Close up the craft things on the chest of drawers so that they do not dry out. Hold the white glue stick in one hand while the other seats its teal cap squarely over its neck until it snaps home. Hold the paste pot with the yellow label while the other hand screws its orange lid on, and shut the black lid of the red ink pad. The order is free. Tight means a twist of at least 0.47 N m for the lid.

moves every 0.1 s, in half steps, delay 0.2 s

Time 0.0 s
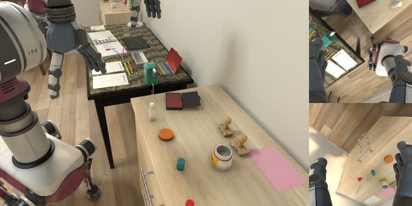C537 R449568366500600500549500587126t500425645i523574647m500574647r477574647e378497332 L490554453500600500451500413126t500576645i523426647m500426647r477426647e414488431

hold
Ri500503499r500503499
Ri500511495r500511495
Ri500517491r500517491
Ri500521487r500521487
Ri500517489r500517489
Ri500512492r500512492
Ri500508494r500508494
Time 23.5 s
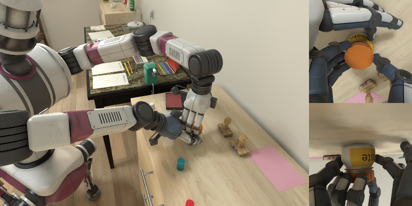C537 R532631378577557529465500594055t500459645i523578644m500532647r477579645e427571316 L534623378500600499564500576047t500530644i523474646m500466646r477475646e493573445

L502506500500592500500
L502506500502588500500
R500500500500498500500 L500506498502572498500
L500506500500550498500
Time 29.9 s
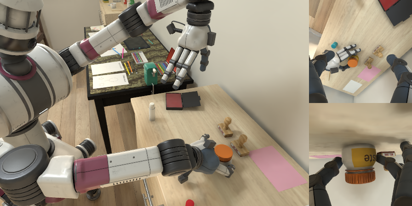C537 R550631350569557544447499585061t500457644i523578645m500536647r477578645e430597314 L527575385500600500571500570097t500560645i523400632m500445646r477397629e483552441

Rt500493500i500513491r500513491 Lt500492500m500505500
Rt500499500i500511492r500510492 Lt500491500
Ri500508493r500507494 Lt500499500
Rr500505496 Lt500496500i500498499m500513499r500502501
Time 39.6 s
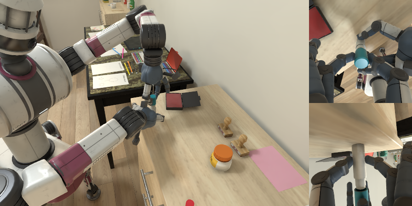C537 R496630401528555579406500533017t500479644i523584643m500514645r477580645e423599300 L498611402500600500451500413018t500520644i523422645m500484646r477422645e484563480

hold
hold
L500502502m500536480
L500504502
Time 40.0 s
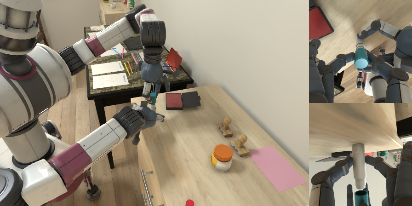C537 R496630401528555579406500533017t500479644i523584643m500514645r477580645e423598300 L498610402500600500451500413018t500520644i523422645m500484646r477422645e484562480

L500508502
L500510500
L500512500
L500512500
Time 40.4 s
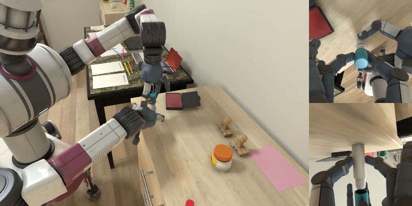C537 R496630401528555579406500533017t500479644i523584643m500514645r477580645e423598300 L498611403500600500451500413018t500520644i523422645m500484646r477422645e484562480

L500512500
L500514500
L500514500
L500512500
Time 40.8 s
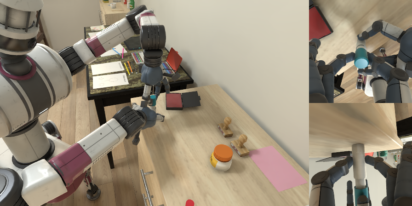C537 R496630401528555579406500533017t500479644i523584643m500514645r477580645e423598300 L498613403500600500451500413018t500520644i523422645m500484646r477422645e484563481

hold
hold
hold
L502506500t500487496m500520492
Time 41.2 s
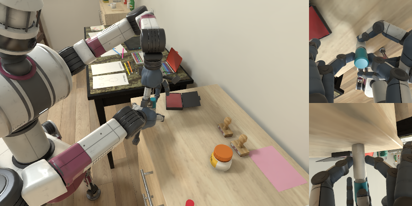C537 R496630401528555579406500533017t500479644i523584643m500514645r477580645e423598300 L498615403500600500451500413018t500520644i523422645m500484646r477422645e485563481

L502512500t500499500m500501500
L500510500t500502500m500499500
L500500500t500503500m500498500
L500484500t500504499m500497499
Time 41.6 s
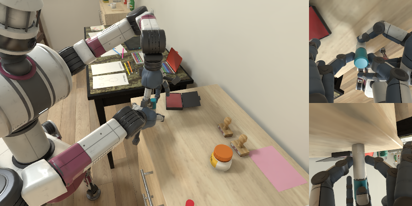C537 R496630401528555579406500533017t500479644i523584643m500514645r477580645e423598300 L498616403500600500451500413019t500521645i523422645m500484646r477422645e485564481

L500468500t500503500
L500462498
L500466498i500489494m500497500r500488494e499494496
L500480498i500486492m500497501r500484491e500498498
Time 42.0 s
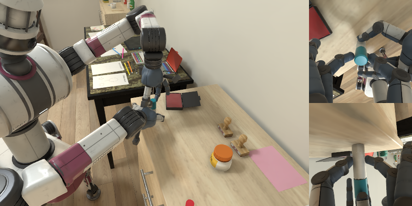C537 R496630401528555579406500533017t500479644i523584643m500514645r477580645e423598300 L498613403500600500451500413026t500524644i523422645m500480646r477422645e484562481

L500494500i500482490r500485491
Li500486490r500489492
Li500489492r500491493
Lt500496500i500493494m500504500r500492493
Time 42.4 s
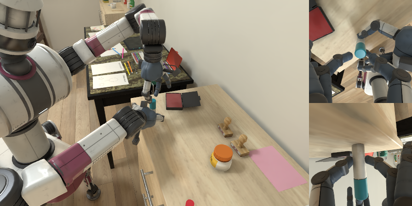C537 R496630401528555579406500533017t500479644i523584643m500514645r477580645e423599300 L498609402500600500451500413030t500525645i523409638m500477646r477408638e484561480

Lm500505500
Lt500496500m500505500
Lt500496500m500505500
Lt500496500m500505500
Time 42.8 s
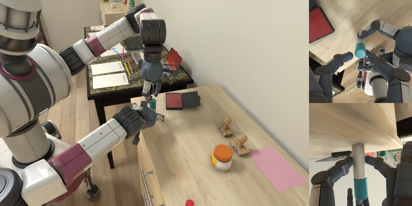C537 R496630401528555579406500533017t500479644i523584643m500514645r477580645e423599300 L498609402500600500451500413025t500523645i523398630m500480647r477399630e484561480

Lt500496500m500505500
L500500500t500496500m500505500
Lt500496500m500505500
Lt500496500m500505500
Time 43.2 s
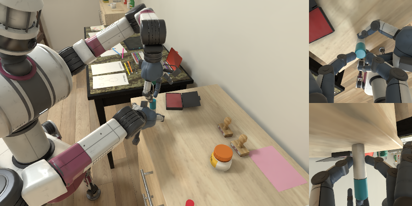C537 R496630401528555579406500533017t500479644i523584643m500514645r477580645e423599300 L498609402500600500451500413016t500518645i523397629m500485647r477398629e484561480

Lt500496500m500505500
Lt500496500m500505500
Lt500496500m500505500
Lt500496500
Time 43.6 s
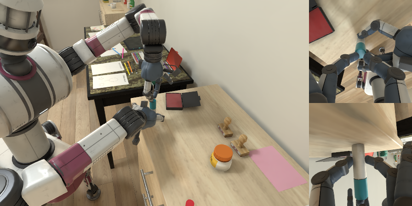C537 R496630401528555579406500533017t500479644i523584643m500514645r477580645e423599300 L498609402500600500451500413006t500514645i523397629m500491647r477398629e484561480

Lt500496501
L500502500t500496501
L500510500t500495500
L500520500t500494497i500502502m500511495r500501501
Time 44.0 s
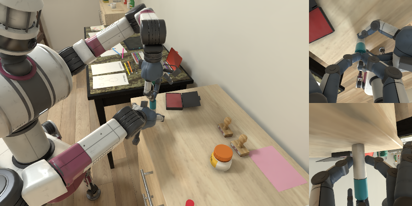C537 R496630401528555579406500533017t500479644i523584643m500514645r477580645e423599300 L498609402500600500451500413000t500510645i523397629m500494647r477398629e484561480

L500526500t500493496i500505504m500512494r500504504
L502534502t500485492i500506505m500525486r500505504
L503542504t500477487i500506505m500535476r500506505
L503548504t500477487i500506505m500535476r500506505
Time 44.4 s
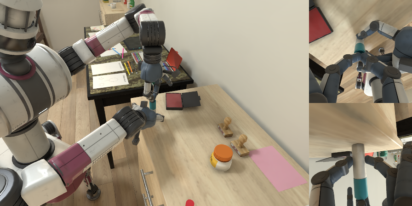C537 R496630401528555579406500533017t500479644i523584643m500514646r477580645e423599300 L498610402500600499451499413000t500508644i523400631m500495646r477399631e484561480

L503550506i500506505r500506505
Li500507505r500507505
Li500507504r500507505
Li500506504m500534478
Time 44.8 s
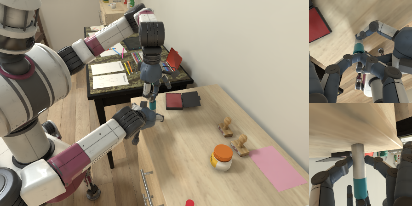C537 R496630401528554579406500533017t500478644i523584643m500513645r477580645e423599300 L497610402501600498451498413000t500507643i523407637m500496645r477406637e484562480

L505544505t500479489i500504503m500533478r500504503
L505524505t500488494i500498499m500522487r500499499
L505500507t500505500i500491493m500498498r500491493e500500500
L506476511t500518502i500491493m500480502r500490493e496494503
